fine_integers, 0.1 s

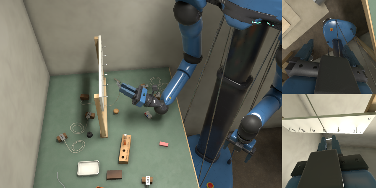R 324 -377 1094, 42 -76 49, 86 51 5, 19. L 213 207 976, 0 0 -100, 0 -100 0, 94. Base. Camera 963 274 2093, -50 -42 -76, -64 77 0
32363,-37722,109406,5854,9369,-9105,1942,21290,20651,97626,31394,53,5,9400,0,0,0

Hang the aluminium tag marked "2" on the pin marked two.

33440,-36602,109235,4862,9251,-8547,1565,21297,20651,97628,31390,52,3,9400,0,-2,4
